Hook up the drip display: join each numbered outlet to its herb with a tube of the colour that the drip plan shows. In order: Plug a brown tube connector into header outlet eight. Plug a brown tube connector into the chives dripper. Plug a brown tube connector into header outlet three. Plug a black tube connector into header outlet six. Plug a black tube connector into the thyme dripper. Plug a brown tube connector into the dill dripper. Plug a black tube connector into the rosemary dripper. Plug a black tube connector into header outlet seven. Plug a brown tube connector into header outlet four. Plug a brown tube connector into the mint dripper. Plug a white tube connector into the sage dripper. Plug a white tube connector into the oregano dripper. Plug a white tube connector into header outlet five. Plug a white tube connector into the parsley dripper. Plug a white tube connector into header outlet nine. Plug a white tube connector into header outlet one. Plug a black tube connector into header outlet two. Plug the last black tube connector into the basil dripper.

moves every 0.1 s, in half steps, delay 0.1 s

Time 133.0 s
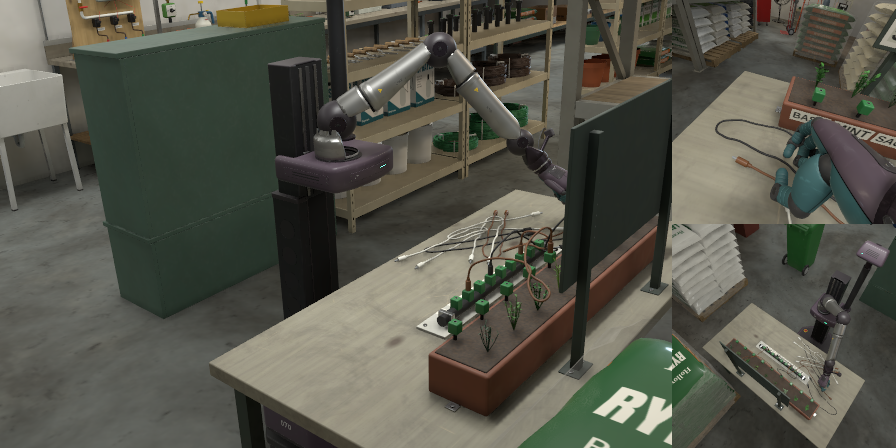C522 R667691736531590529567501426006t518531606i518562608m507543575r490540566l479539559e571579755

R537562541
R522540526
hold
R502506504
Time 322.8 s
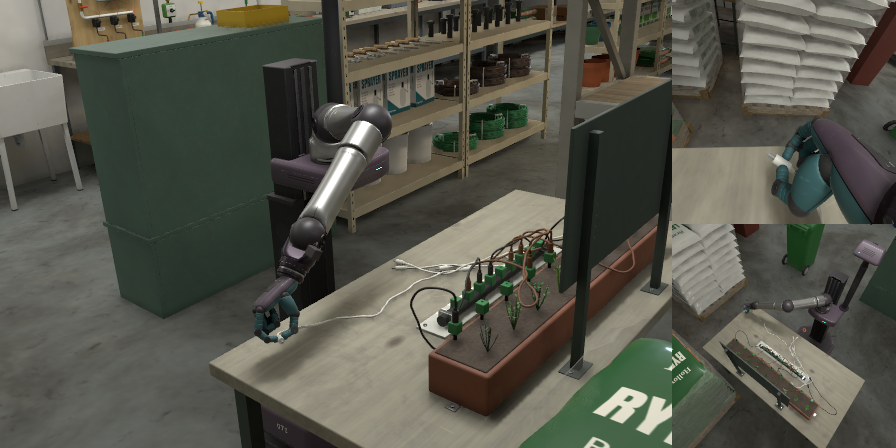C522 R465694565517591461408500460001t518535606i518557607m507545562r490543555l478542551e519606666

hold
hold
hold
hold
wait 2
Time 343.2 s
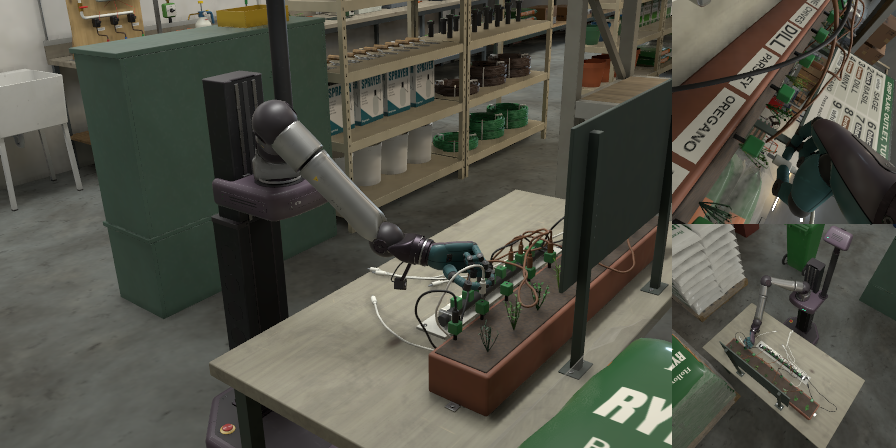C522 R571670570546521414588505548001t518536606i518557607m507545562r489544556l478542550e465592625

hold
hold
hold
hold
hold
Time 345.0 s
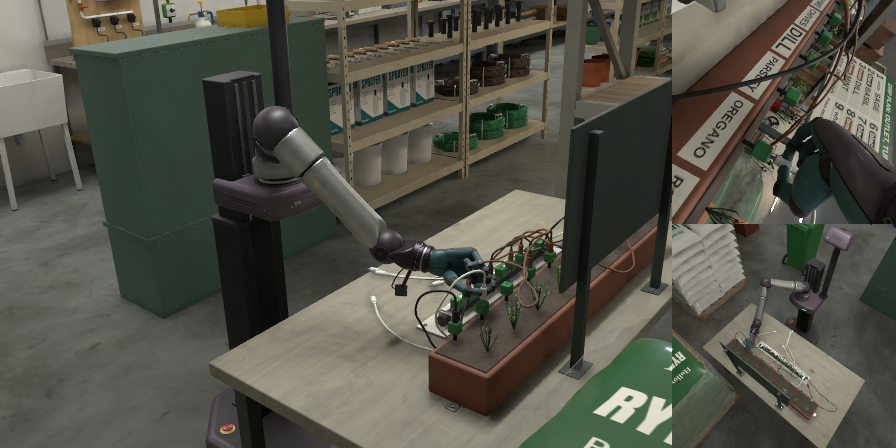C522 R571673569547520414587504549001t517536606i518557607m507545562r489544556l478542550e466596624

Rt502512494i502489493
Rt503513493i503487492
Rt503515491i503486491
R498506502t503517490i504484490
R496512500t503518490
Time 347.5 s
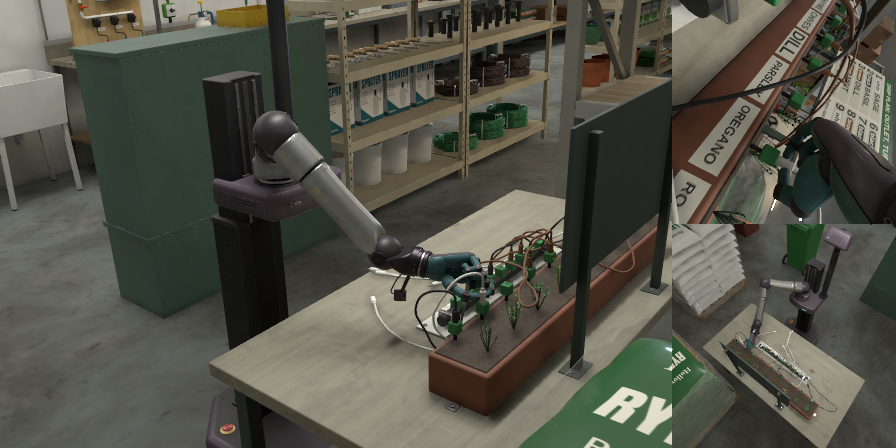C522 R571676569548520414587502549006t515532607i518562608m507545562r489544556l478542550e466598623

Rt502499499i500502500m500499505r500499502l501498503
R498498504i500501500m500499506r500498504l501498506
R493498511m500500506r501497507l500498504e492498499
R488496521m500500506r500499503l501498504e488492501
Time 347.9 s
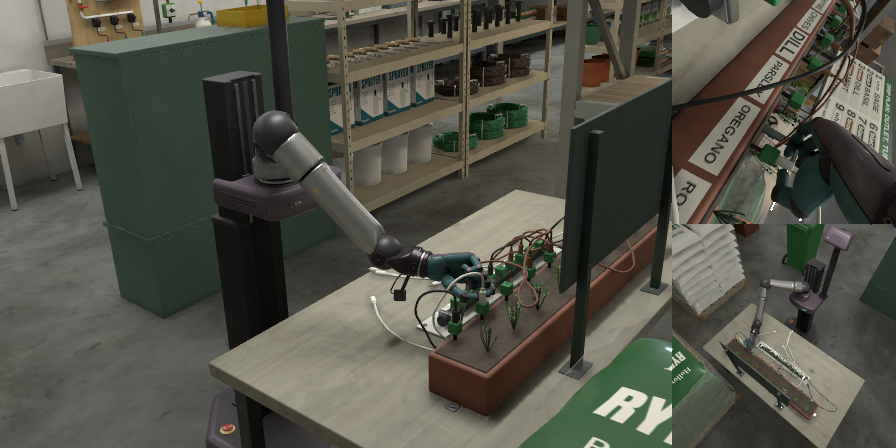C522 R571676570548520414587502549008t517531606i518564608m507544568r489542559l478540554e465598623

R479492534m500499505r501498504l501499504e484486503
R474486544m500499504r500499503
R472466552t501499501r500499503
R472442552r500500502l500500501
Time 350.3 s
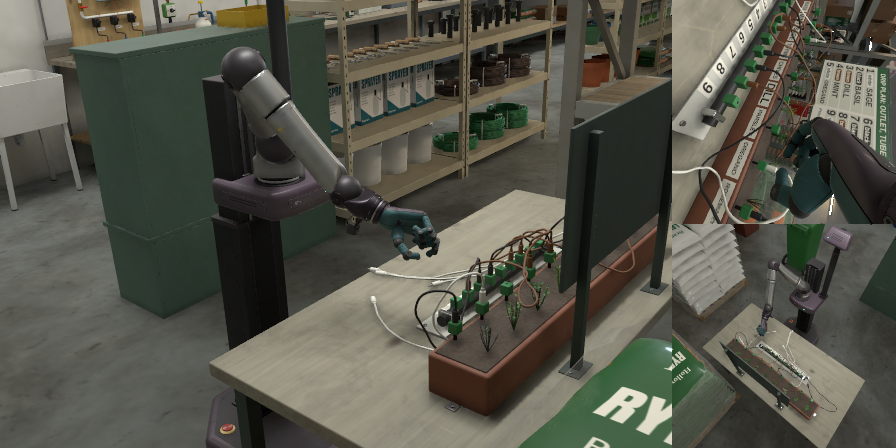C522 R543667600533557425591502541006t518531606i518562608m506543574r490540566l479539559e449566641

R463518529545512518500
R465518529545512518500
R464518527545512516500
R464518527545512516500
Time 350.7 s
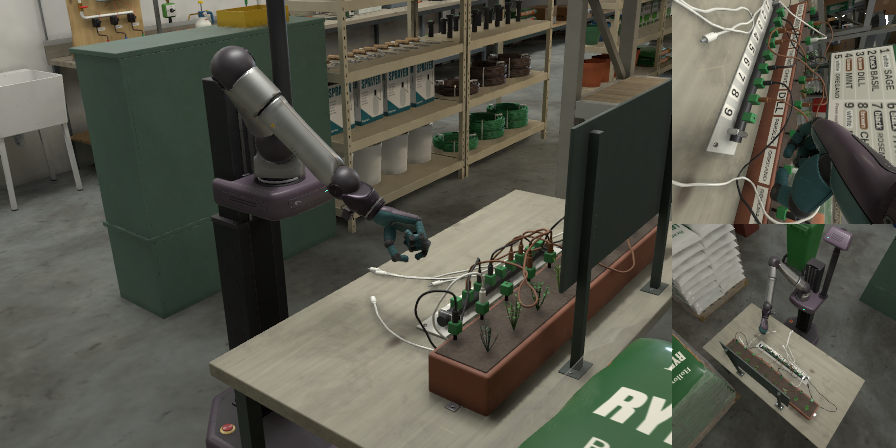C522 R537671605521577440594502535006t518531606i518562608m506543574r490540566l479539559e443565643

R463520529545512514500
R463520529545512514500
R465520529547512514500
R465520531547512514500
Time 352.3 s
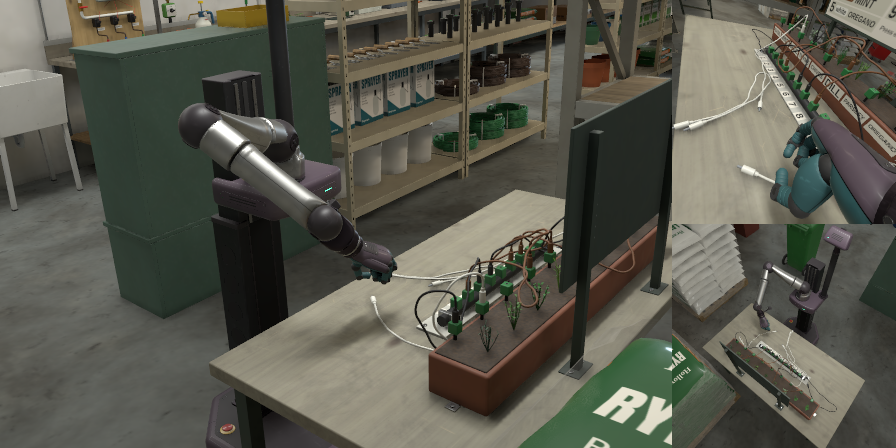C522 R516692625497593537600500509006t518531606i518562608m506543574r490540566l479539559e424593631

R483558517
R489536511
hold
hold
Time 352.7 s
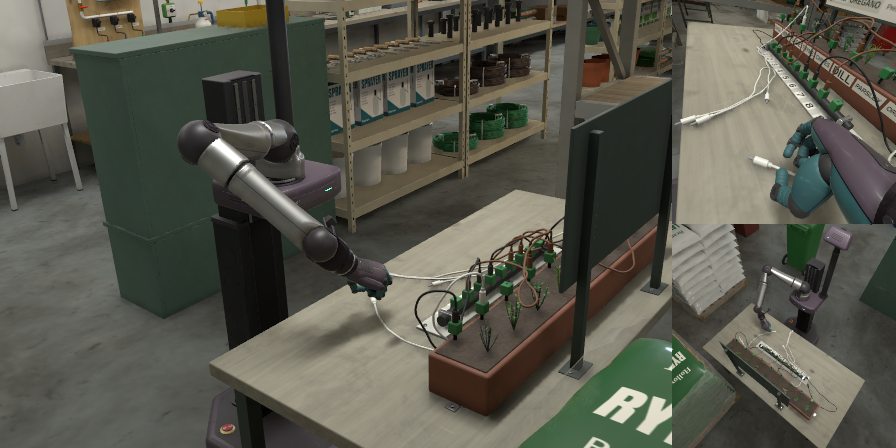C522 R513701628497590543600500507006t518531606i518562608m506543574r490540566l479539559e423602628

hold
hold
R504512518
R509526535500498500500
R512536547500496502500
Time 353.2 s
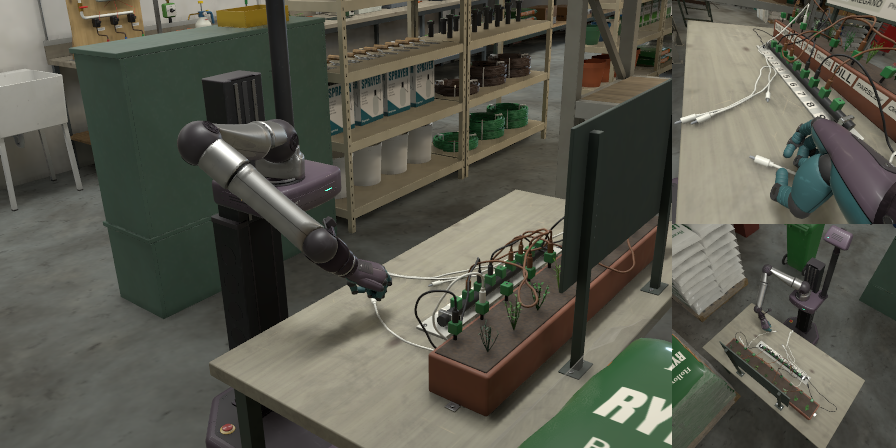C522 R514702629497591542600500507006t518531606i518562608m506543574r490540566l479539559e423602628

R512538545
R509536537
R504534526500498500500
R503530514
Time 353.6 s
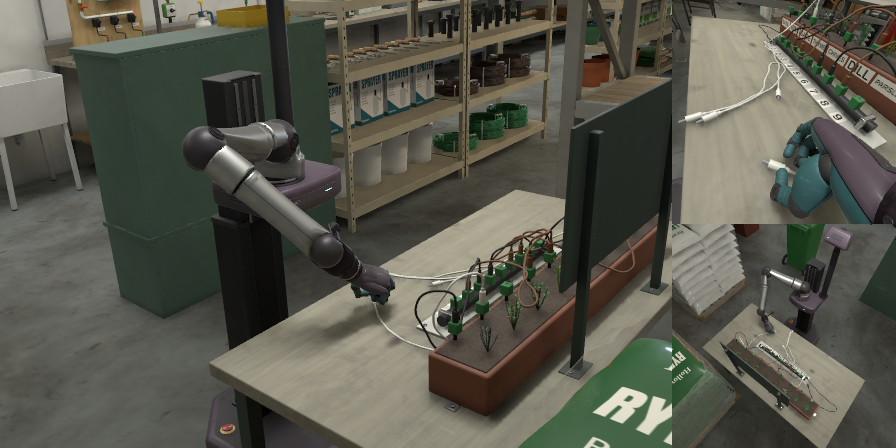C522 R515708635495590543600501509006t518531606i518562608m506543574r490540566l479539559e426605626

R501528506
R500524504
R498518502
hold
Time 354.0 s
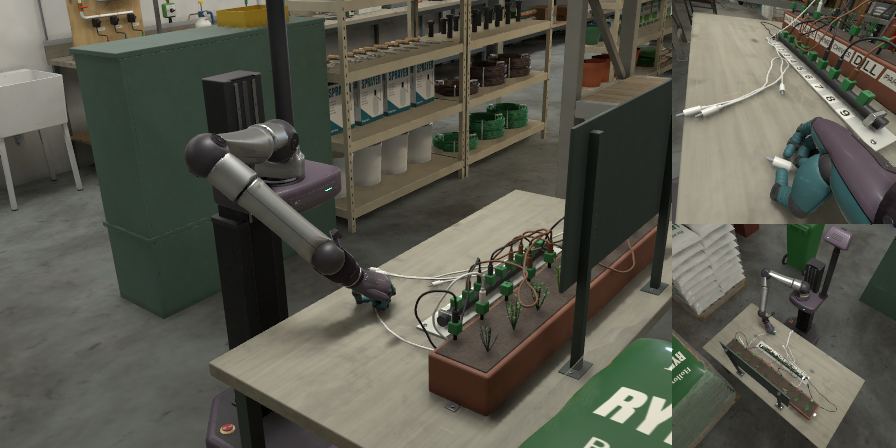C522 R516713636495590543600501510006t518531606i518562608m506543574r490540566l479539559e427609625

R500504502
hold
hold
hold
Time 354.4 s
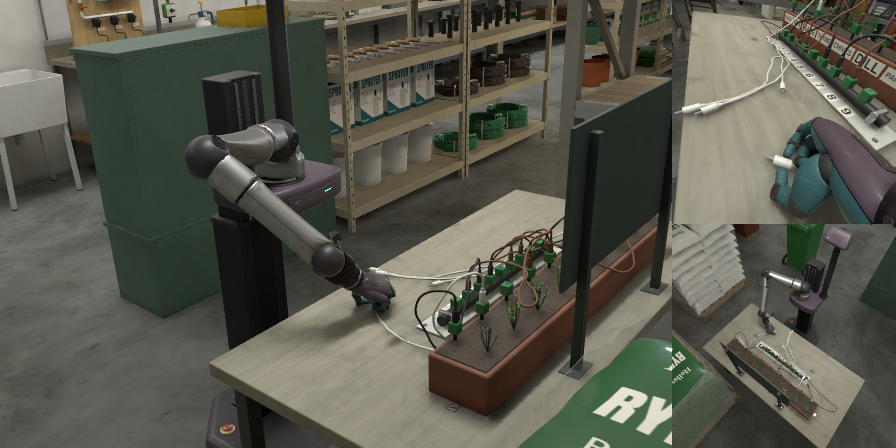C522 R516714636495590543600501510006t518531606i518562607m506543574r490540566l479539559e427610625

R500498502
R500496502
hold
hold
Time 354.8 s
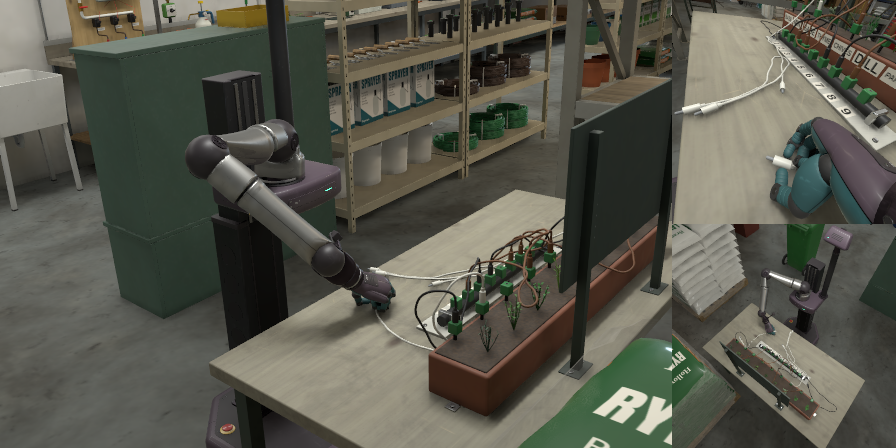C522 R516713636495590542600501510006t518531606i518562607m506543574r490540566l479539559e427610625

hold
hold
Rt500505500i500495500
hold
hold
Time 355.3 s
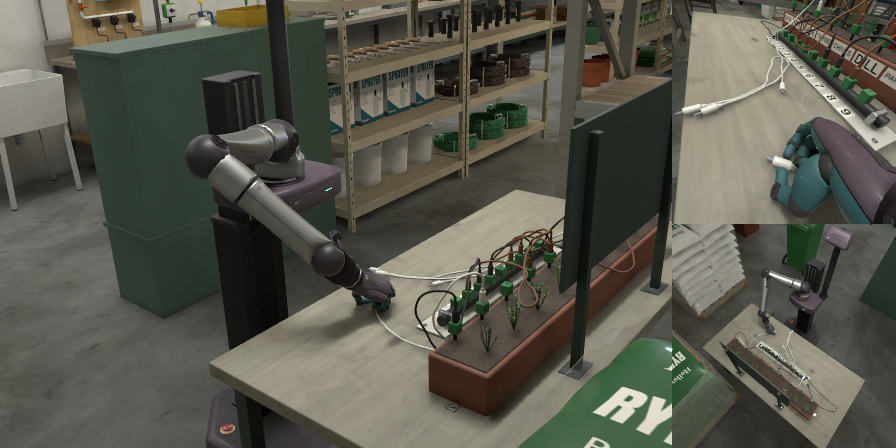C522 R516713636495590542600501510003t518533606i518560608m506543574r490540566l479539559e427610625

Rt500498500i500499500
Rt500505496i501494496m500500499r500500498l500500499
Rt501512493i502488493m500500497r500500497l500500497
Rt502517490i503484490l501500497
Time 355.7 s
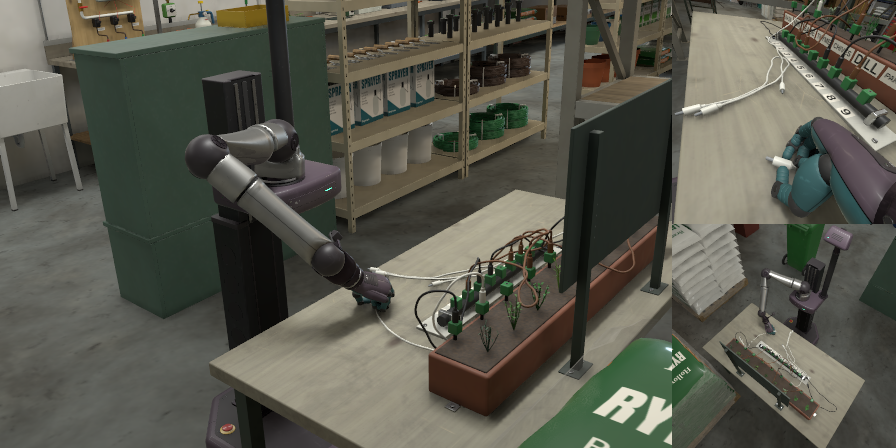C522 R516713636495590542600501510000t518535605i518558607m506543573r490540565l479539558e427610625

Ri503485491m500500497r500500497
Rt502517490i503484490m500500497r500500497l501501498
Rt502517491m500500497l501500498
Ri503483490m500500497r500500497l500500498
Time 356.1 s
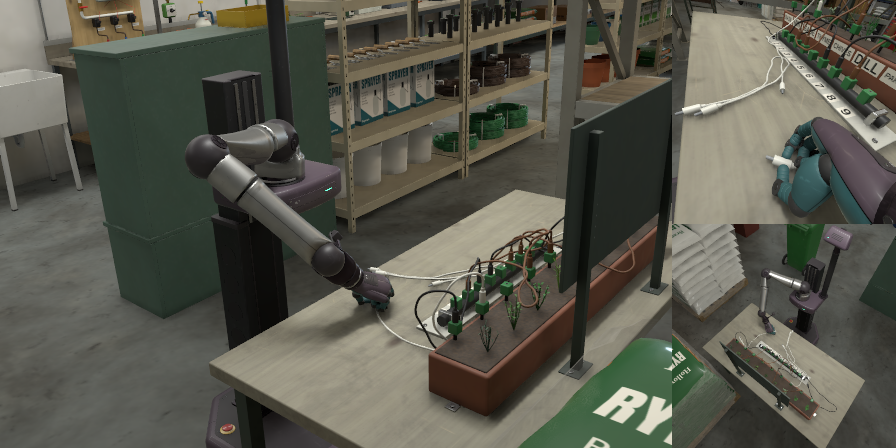C522 R516713636495590542600501510000t518536606i520558607m506543569r490540561l479540555e427610625

Rm500500497l500500498
Rt502516490i503483489m500500497r500500497l500500498
hold
Rm500501498r499501498l500501498
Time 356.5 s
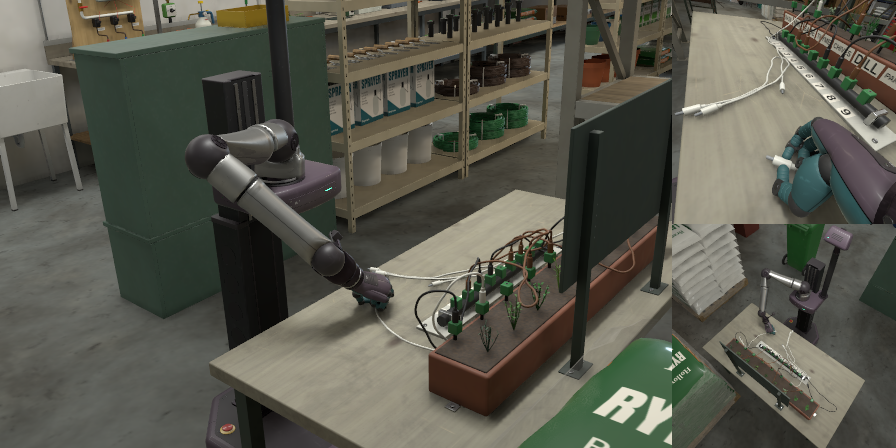C522 R516713636495590542600501510000t518536606i518557608m506543565r491540559l479539553e427610625

hold
hold
R500488502m500501498r500501499l500501499
R500472502
R502448504498500500500
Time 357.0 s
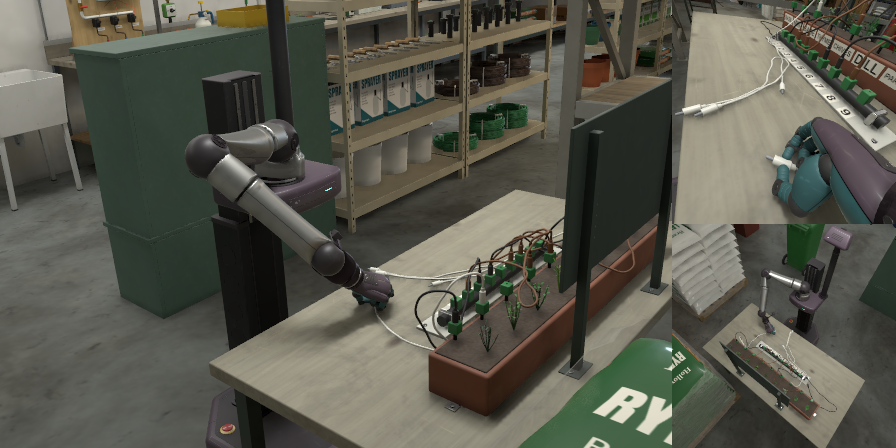C522 R516713636495590542600501510000t518536606i518557608m506545563r490541557l478541551e427609625

R505426506r500502499l500501500
R519406512488496499500
R535392517478490496500
R544390522468484493500
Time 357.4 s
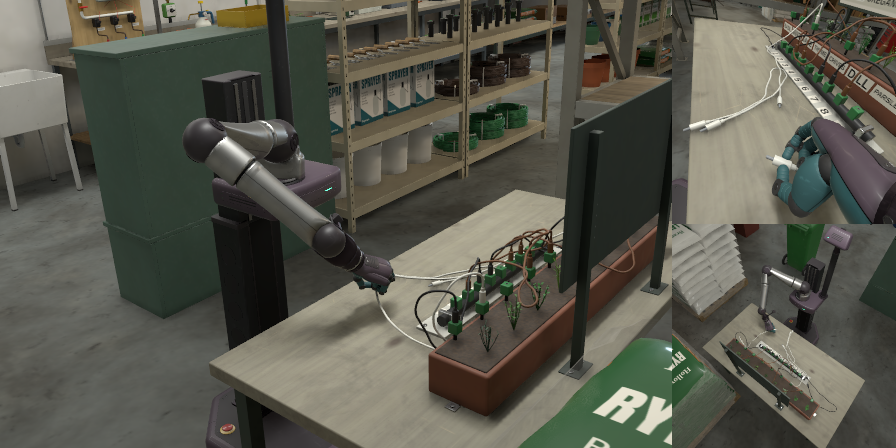C522 R517701637495592539599501511000t518536606i518557608m506545562r490543556l478542551e426601627

R548398524462482493500
R550410526459480491500
R556420529457480490500
R563432533455480488500
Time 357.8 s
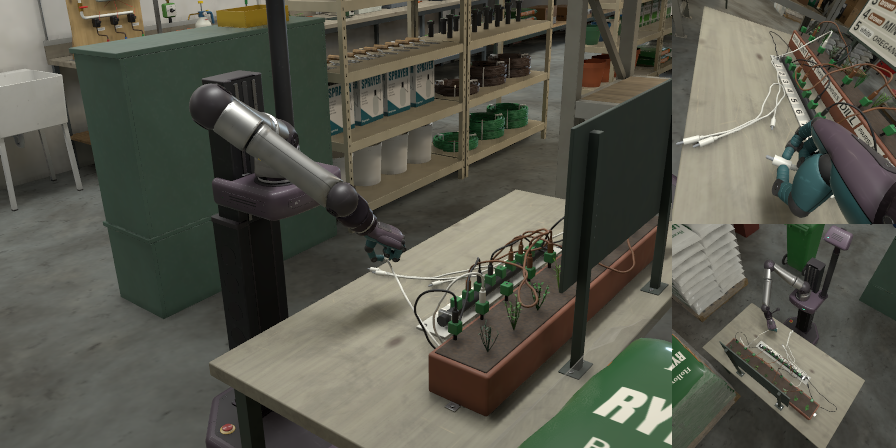C522 R527683640496599515598500522000t518536606i518557608m506545562r490543556l478542551e433580634

R571442536455480486500
R577454538457480484500
R583464539457480482500
R585474541457480482500
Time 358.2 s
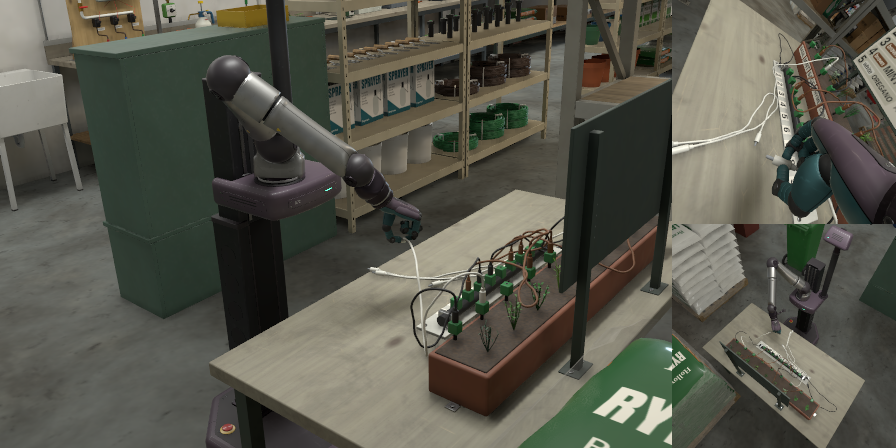C522 R537676644502600494595500531000t518536606i518557608m506545562r490543556l478542551e441570639

R587482541457480482500
R587486541459480481500
R587486543460480479500
R587486543460480477500
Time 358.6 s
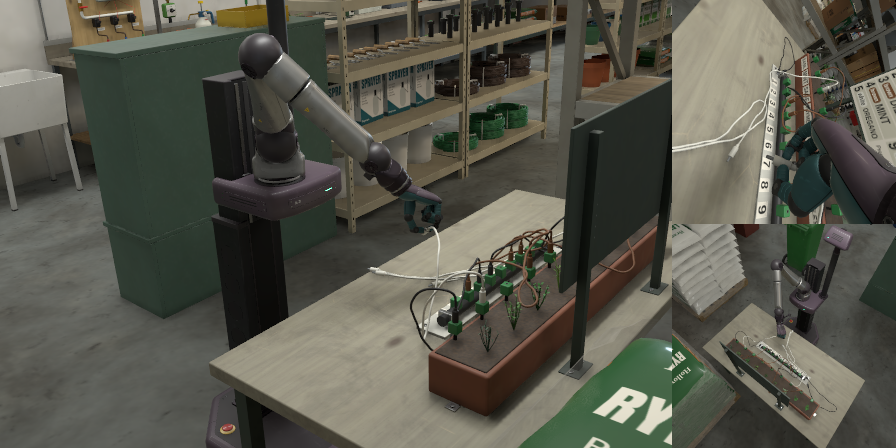C522 R552673649513595471591500542000t518536606i518557608m506545562r490543556l478542551e459560647

R587484541460480477500
R587484541460480475500
R587484539460480473500
R588486533460480473500
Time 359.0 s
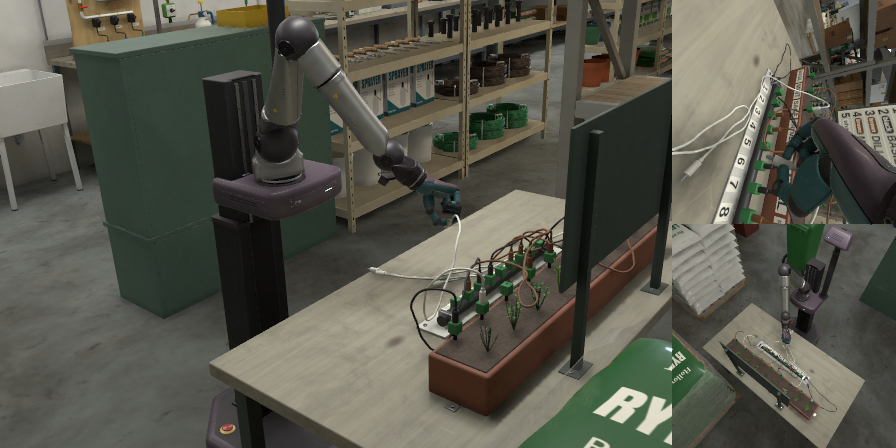C522 R569670656532582452584499554000t518536606i518557608m506545562r490543556l478542551e483553663

R588490523462480473500
R588494503464480471500
R586500483464480471500
R580510460464480469500
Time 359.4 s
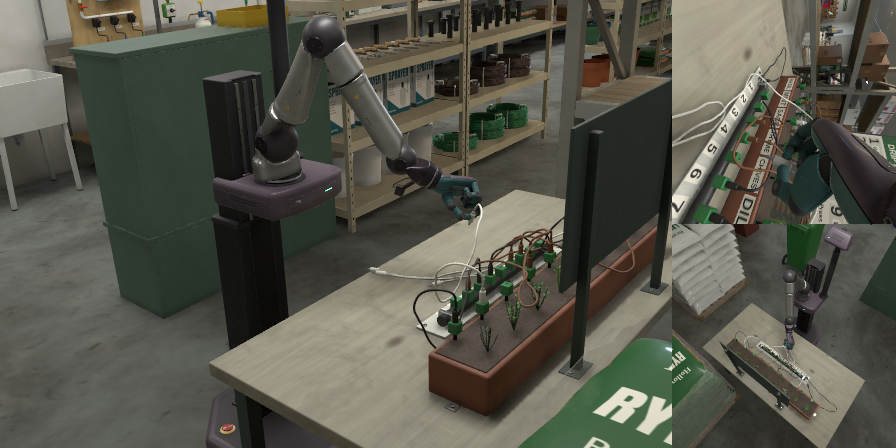C522 R583669657547567442579498562000t518536606i518557608m506545562r490543556l478542551e493554668

R573524448466480469500
R556546450472482472500
R541568461478486476500e555596438
R522576476485490485500
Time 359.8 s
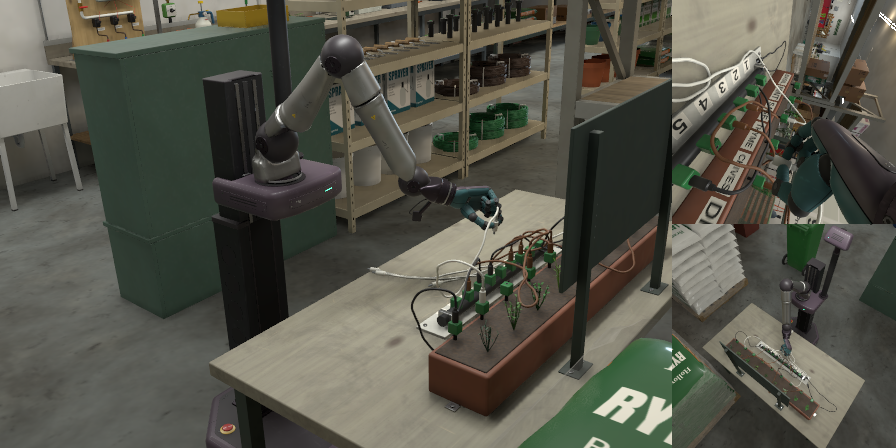C522 R596672650562547438571498570000t518536606i518557608m506545562r490543556l478542551e503565662

R509574487
R500560494496498496500
R498550500
R498540500
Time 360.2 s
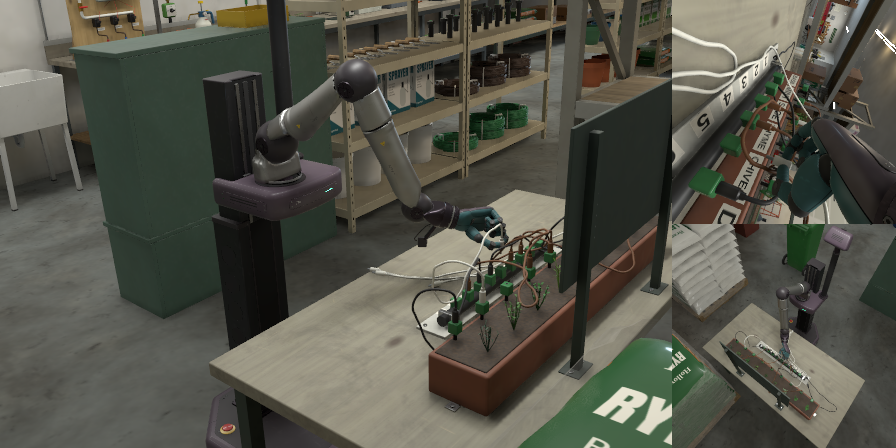C522 R598684647567541438569498572000t518536606i518557608m506545562r490543556l478542551e510578655

R498532500
R498522500t502518489i504483489
hold
hold
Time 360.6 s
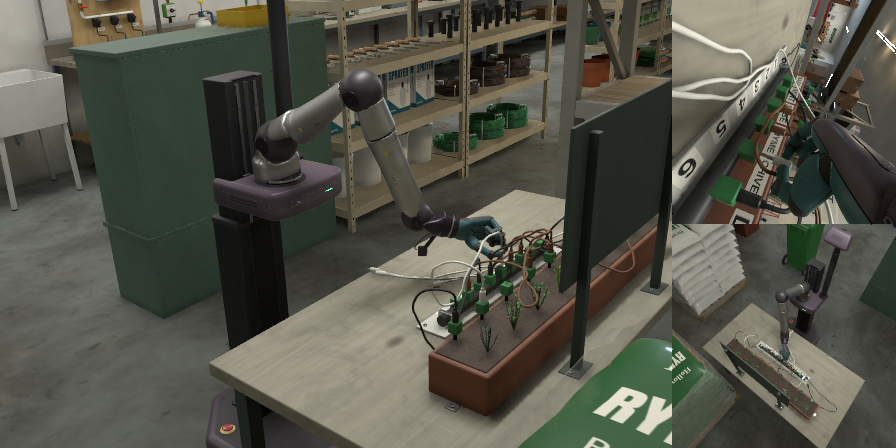C522 R598689647567541437569498572000t518536606i518557608m506545562r490543556l478542551e513584653

hold
hold
R498504498496500496500
R500508498493502491500
R500512498493502491500
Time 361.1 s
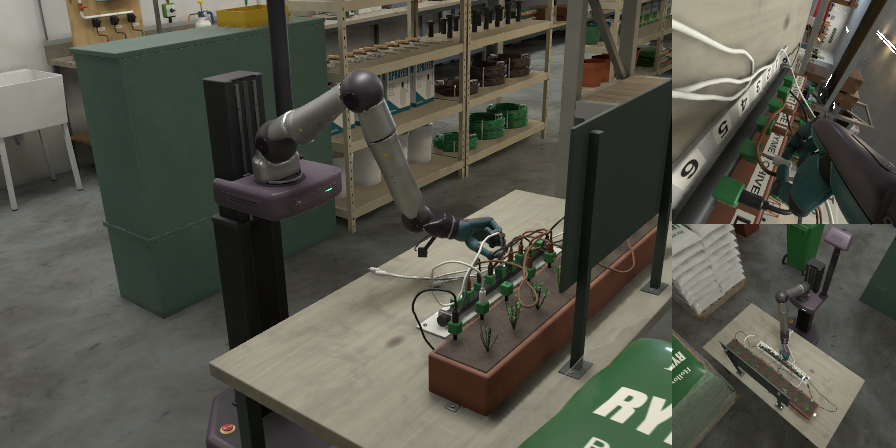C522 R598690647567539437569498572000t518536606i518557608m506545562r490543556l478542551e514585653

R498510498
R496508498
R496508498
R498510500
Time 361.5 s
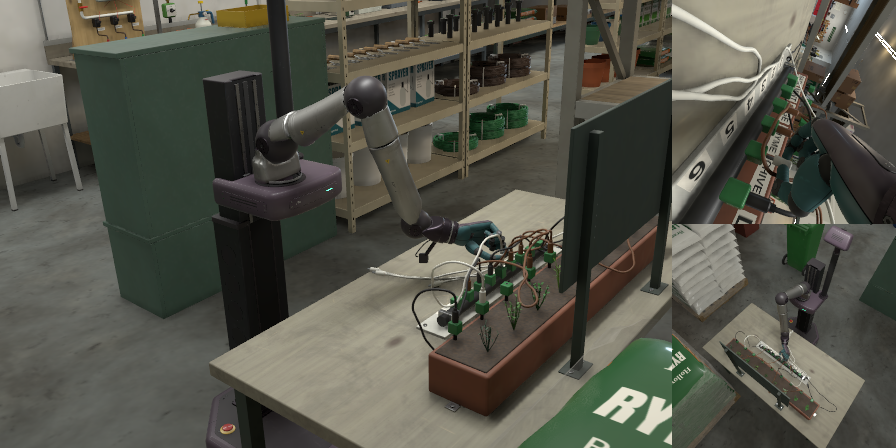C522 R598692647568536436570498572000t518536606i518557608m506545562r490543556l478542551e516588652

R498510500
hold
hold
hold
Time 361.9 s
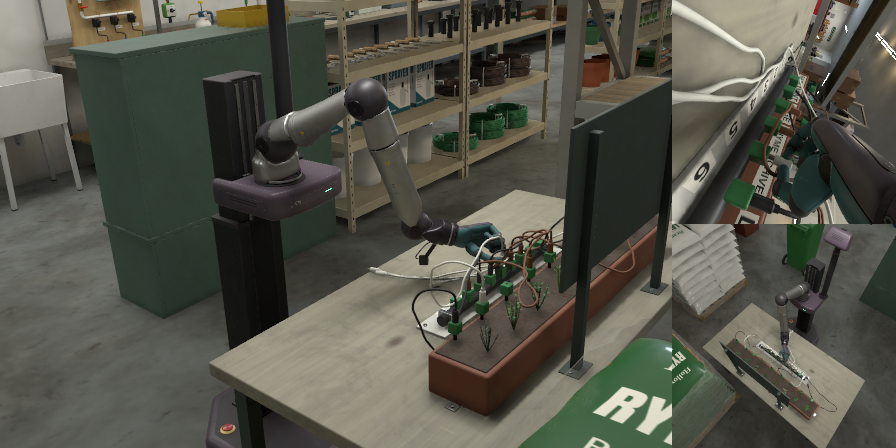C522 R598693646568535435570498572000t517536606i518557608m506545562r490543556l478542551e516589652

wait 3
R496510500
R496514500
R496520500502500498500
R496522500
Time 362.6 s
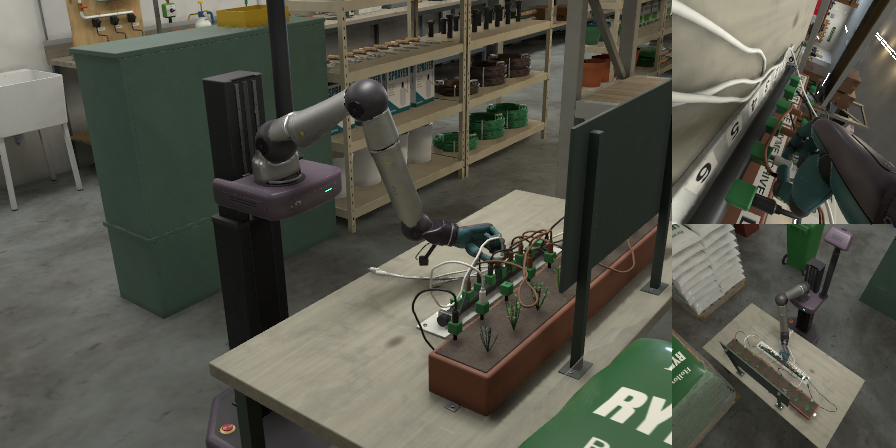C522 R598693646568535435570498572000t517536606i518557608m506545562r490543556l478542551e516589652

R494520500
R494518501
R494518501
R494512501
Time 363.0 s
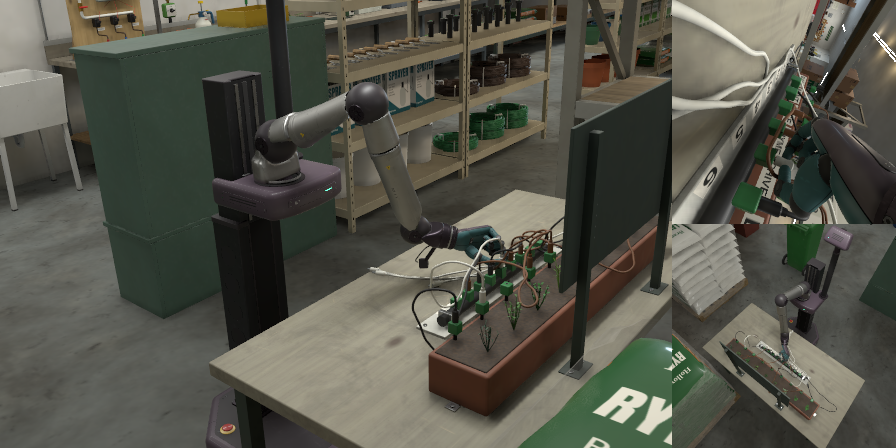C522 R598695647568535436570496572000t516536606i518557608m506545562r490543556l478542551e517591651

R494512501502500500500
R494512503
hold
hold
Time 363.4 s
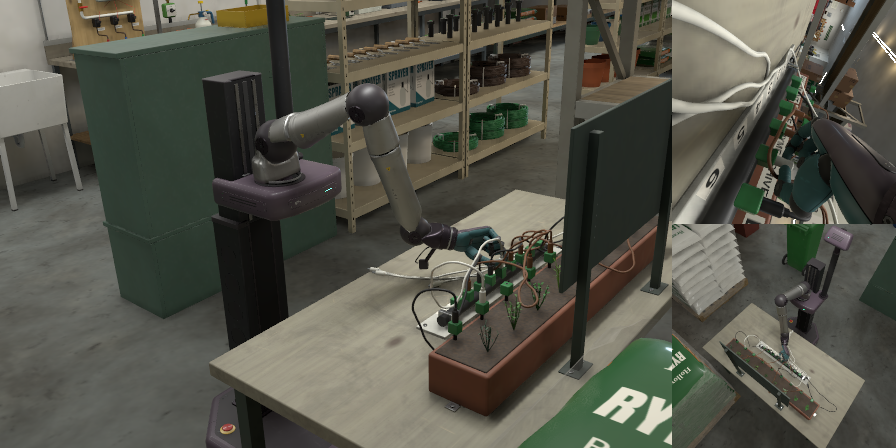C522 R598695647568535436570495572000t515536606i518557608m506545562r490543556l478542551e517592651

R494504501
R494498501m500500501
Rt504512493i503488492m500499503r500499502l500499501
R494498501t502502498i500498497m500498507r500499504l501498505
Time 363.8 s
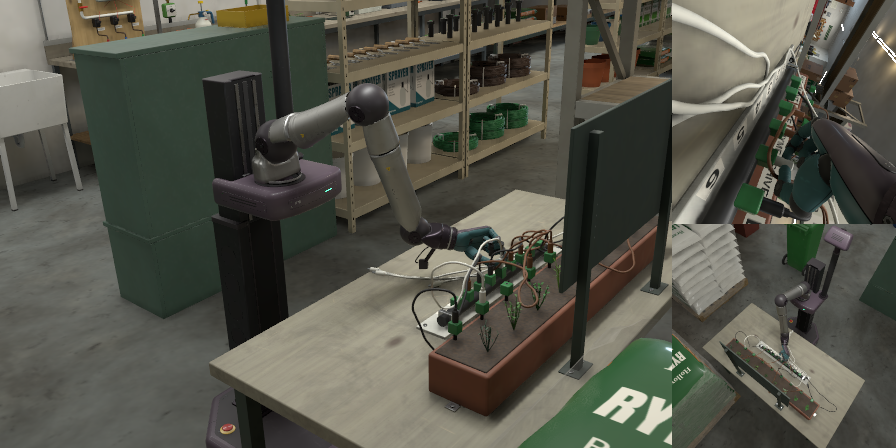C522 R598695647568536436570495572000t516536606i518557608m506545562r490543556l478542551e517591651

Rt501495502i499506500m500500508r500496507l501497506
Rt501494501i499507500m500500509r500498508l501498506
Rt501493501i499506500r500499505l500499504
Rr500501503l500500502
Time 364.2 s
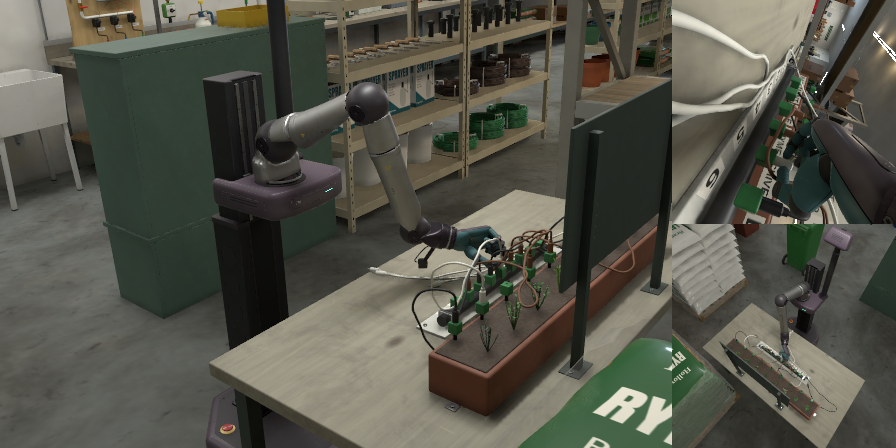C522 R598695647568536436570496572005t517533607i518562608m506544571r490540563l479539557e516591651

Rt500497500i500500499l500500502
R496498502t500498500i500499500r500500501
R489498507
R481496514
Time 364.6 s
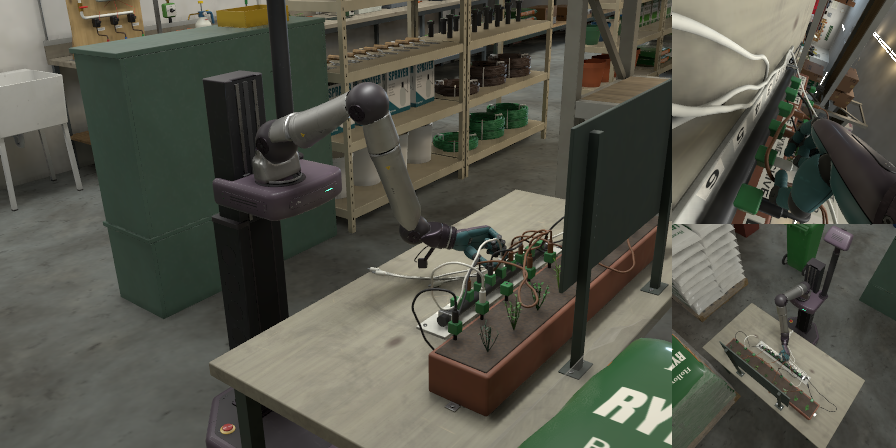C522 R598695647568536436570496572010t518529606i518564607m506544574r490540566l479539560e516591651

R470492526t500501500
R461486535e492486501
R457464539t500502500
R457442539
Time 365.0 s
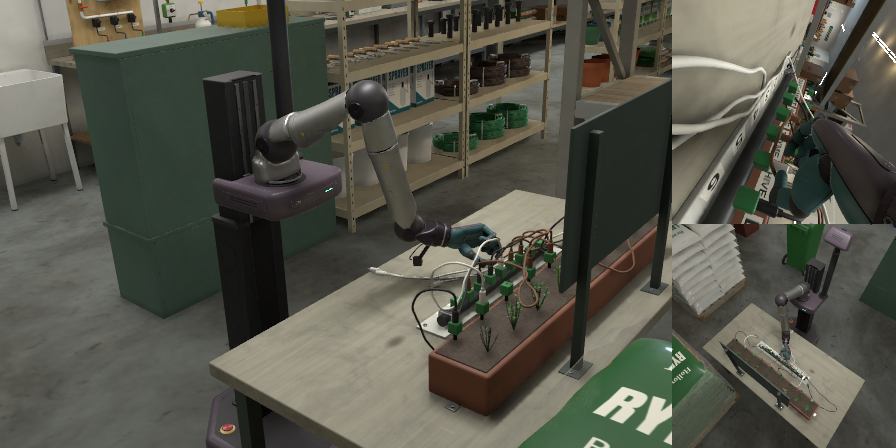C522 R594694651568536436570496572010t518529606i518564608m506544574r490540566l479539560e516589652

R463424535
R470422528
R481442516
R489466507
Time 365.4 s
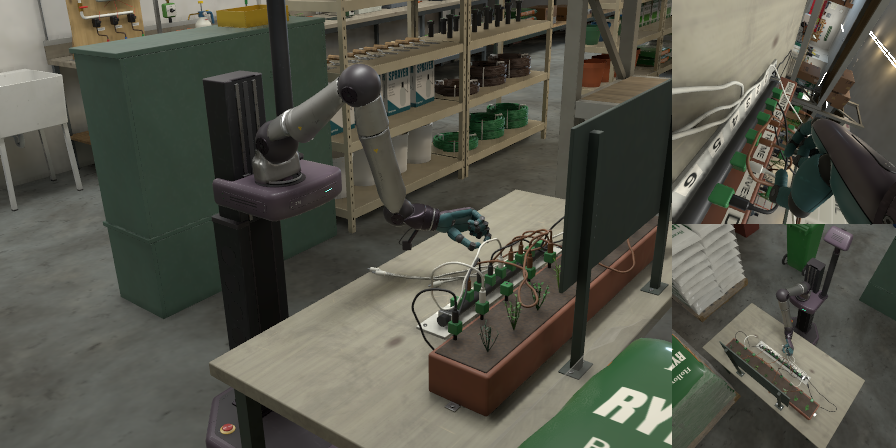C522 R588684656568536436569496572009t518530606i518564608m506544574r490540566l479539560e512579655

hold
hold
R498498502
hold
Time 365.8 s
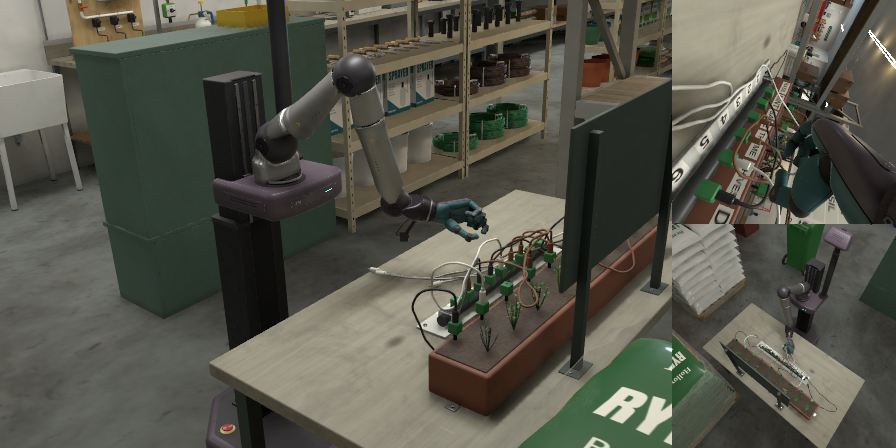C522 R587680657568536436570496572009t518530606i518564608m506544574r490540566l479539560e510575657

R484498503500498504500t500501499i500498499l500500499
R461498505501496512500t500504498i501496498m500500498r500500498l500500498
R443498505504496524500t500501500i500498500m499500500r499500500l501500500
R437498507505494537500t500504499i500496499m500500498r500500498l501500499
R443498507506494545500t500499501i500500501m500500501r500500501l500500501
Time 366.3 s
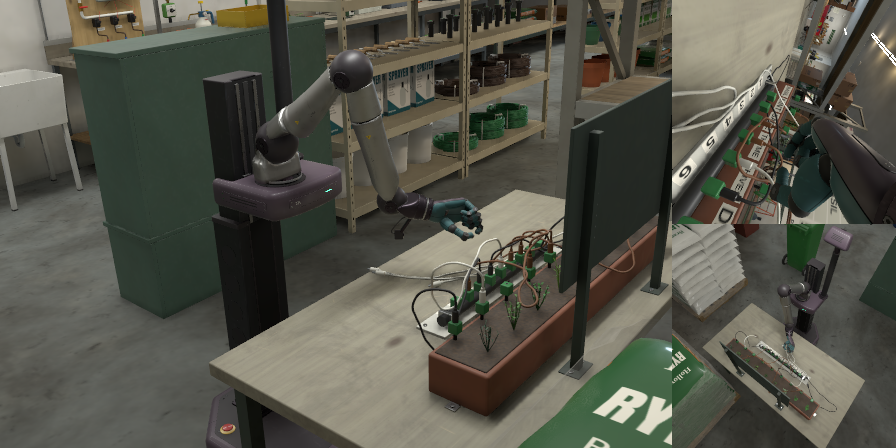C522 R583680658567540437569499573005t518532605i518561606m506544573r490540565l479539559e507572658

R449498506508494549500i500501501
R451498506510496551500l500500501
R451498506510498551500
R451498506512500549500
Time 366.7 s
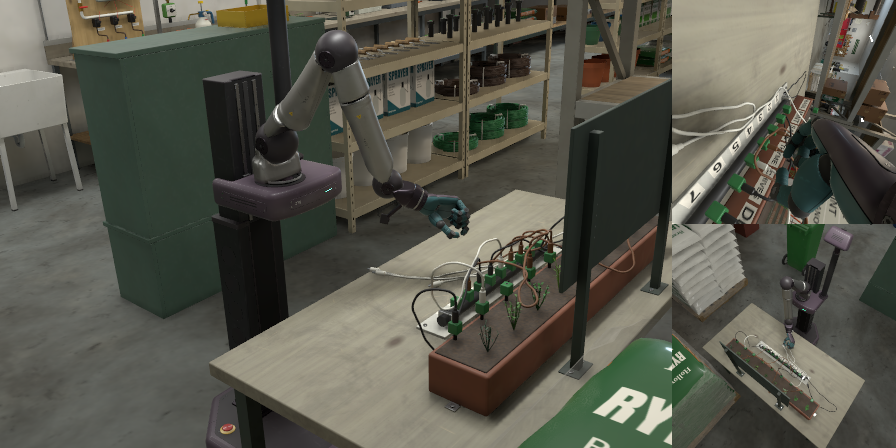C522 R574681660556558442564513575006t518532606i518562608m506543574r490540566l478539560e499561663

R451498506512500549500
R452498504514502549500
R450498504516502549500
R448498502518504548500e434522422
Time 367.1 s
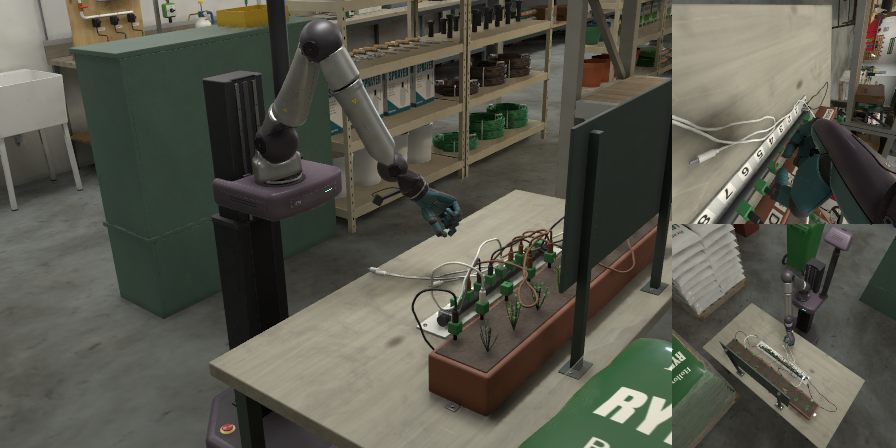C522 R566682661538576447559525577006t518531606i518562608m506544574r490540566l479539560e490556664

R446498504520504546500e441532419
R445498506524504546500e452538426
R445498507526504544500e459542432
R445498507531504543500e465546439
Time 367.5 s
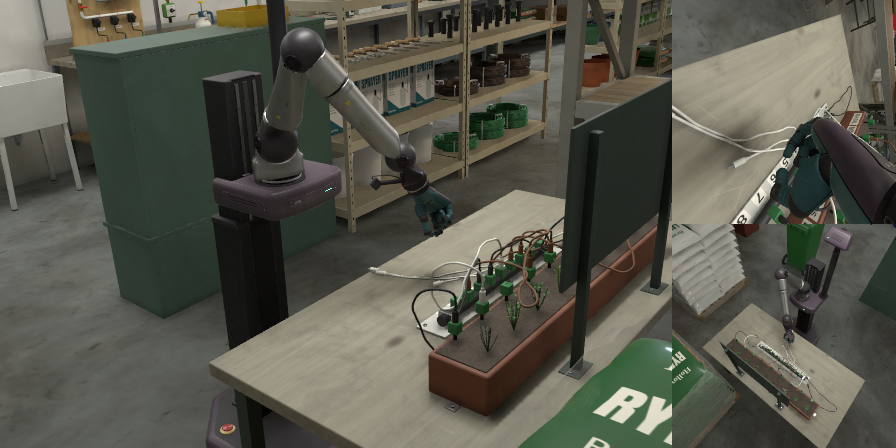C522 R556682662515588455553531579006t518531606i518562608m506544574r490540566l479539560e480560652

R445500507533504539500
R445502507535502537500
R443502507537502535500
R445506507539500533500
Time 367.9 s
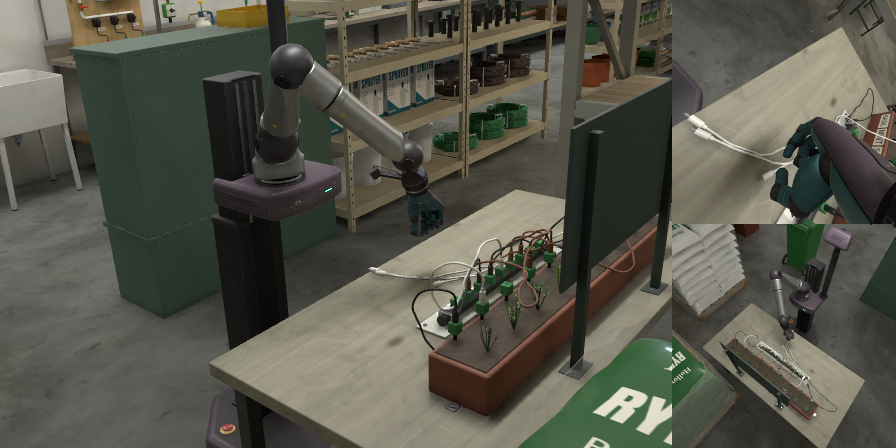C522 R546683664491596474547527584006t518531606i518562608m506544574r490540566l479539560e474569641

R447512508542498532500
R451522506542496530500
R455530506542496528500
R459544505542494528500
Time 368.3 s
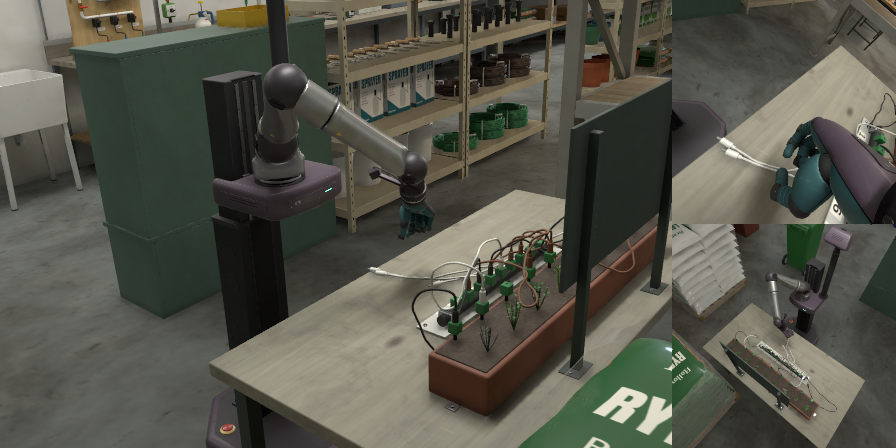C522 R538684666476597493543517589006t518531606i518562608m506544574r490540566l479539560e472577634

R463560505538492525500
R467572505531492519500
R469574505519496512500
R478560504
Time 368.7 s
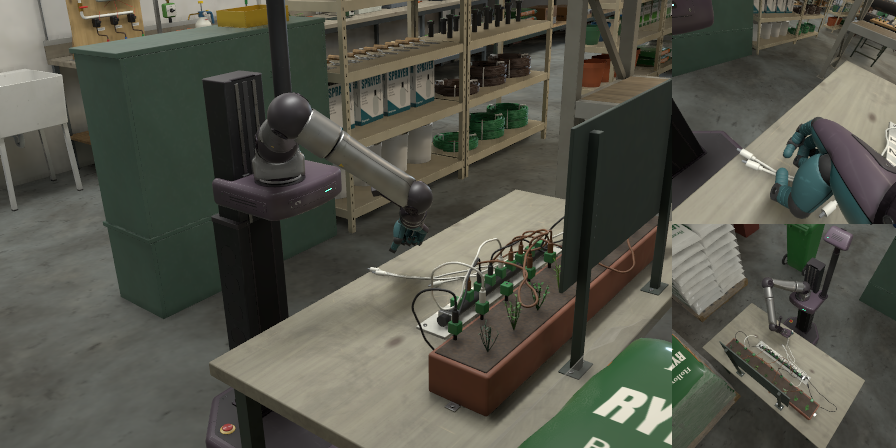C522 R531693667463592513538503592006t518531606i518562608m506544574r490540566l479539560e474592627

R486538503
hold
hold
hold
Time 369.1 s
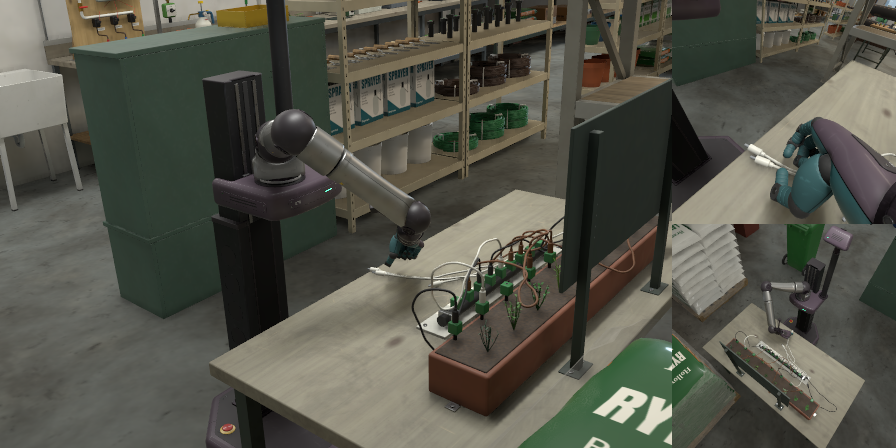C522 R529701668461591516538500593006t518531606i518562608m506544574r490540566l479539560e475598624

hold
R488500503500502500500t499489502i498512500
R476502504500506500500t498482503i497518502
R457506505500516500500
R445508506500526500500i499508502
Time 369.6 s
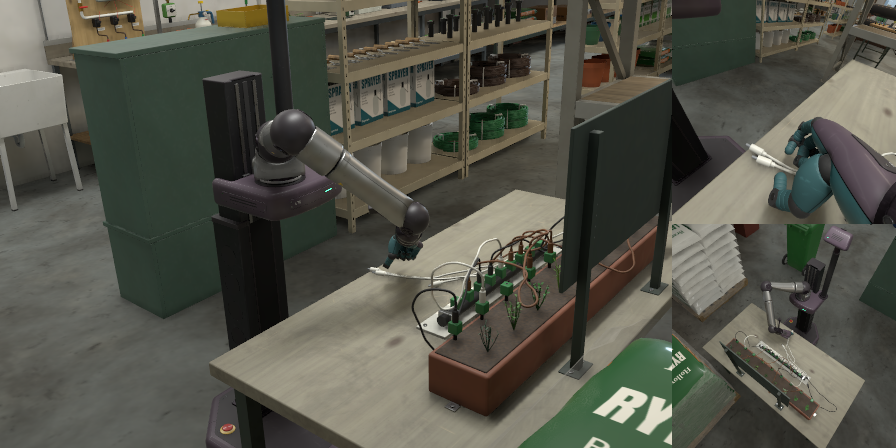C522 R527701668461591517538500592021t517522608i516572609m506544574r490540566l479539560e474598624

R435510509500532500500
R433510509500534500500
R437510509500532500500
R447508508500528500500
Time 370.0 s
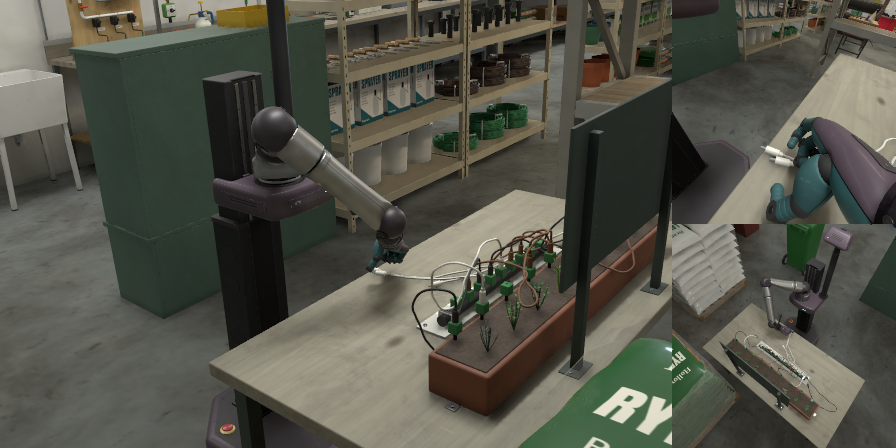C522 R518703669464591522552500585033t516514609i515580611m506544574r490540566l479539560e463596623

R455506506500520500500
R465506505500514500500
R478502504
hold
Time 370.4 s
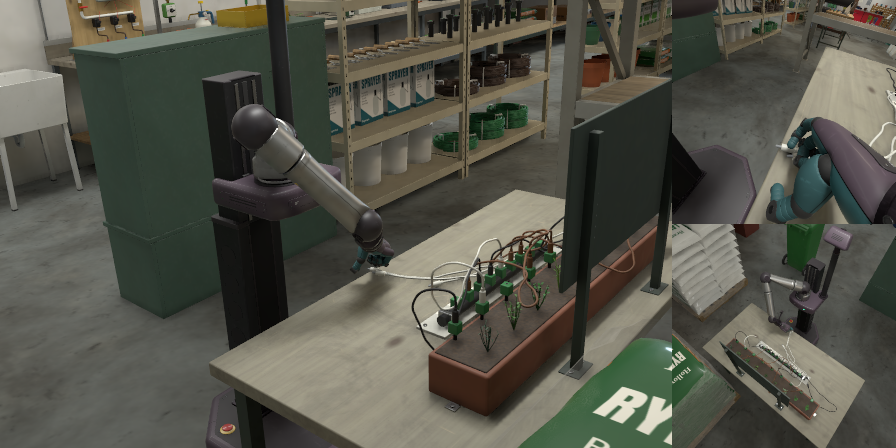C522 R510704670467591527563500578033t516514609i515580611m506544574r490540566l479539560e454594624

R496500502
hold
hold
hold
R496510502
